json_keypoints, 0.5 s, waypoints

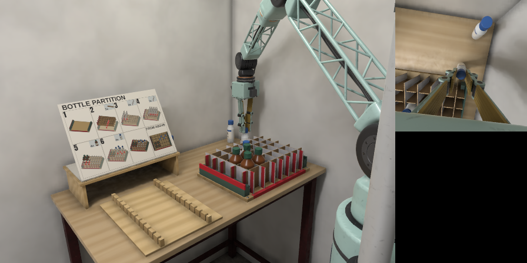R 854 -368 134, 0 0 -100, 0 -100 0, 28. Camera -199 757 620, 75 -58 -31, -62 -78 -4
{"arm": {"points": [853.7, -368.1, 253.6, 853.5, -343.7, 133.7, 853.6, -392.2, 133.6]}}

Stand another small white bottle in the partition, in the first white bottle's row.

{"arm": {"points": [846.6, -364.9, 345.9, 846.6, -344.7, 225.9, 846.7, -385.1, 225.9]}}
